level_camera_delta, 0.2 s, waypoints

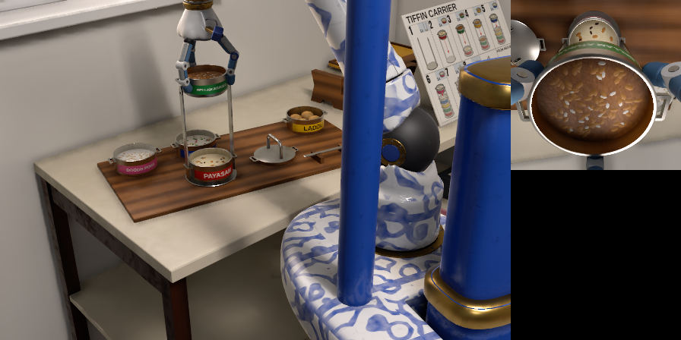R -122 453 1307, 0 100 0, -100 0 5, 90, tips 0 -56 147, 45 25 147, -45 25 147. Camera 1531, -1 46 89, 100 3 0

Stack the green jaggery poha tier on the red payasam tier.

R500509500500500500485t500513499i480489497m520489497
